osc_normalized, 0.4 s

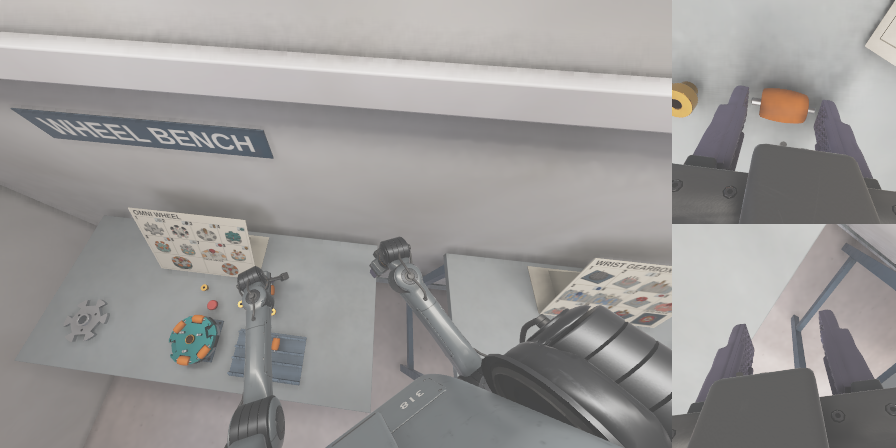R 300 -267 1001, 0 0 -100, 10 -99 0, 56. L 461 131 890, 0 0 -100, 92 -40 0, 57. Base. Camera 212 -30 1809, 36 -21 -91, -50 -87 0

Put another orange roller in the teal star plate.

[0.000, 0.000, 0.000, 0.000, 0.000, 0.000, -0.20, 0.000, 0.000, 0.000, 0.000, 0.000, 0.000, 0.49, 0.000, 0.000, 0.000]
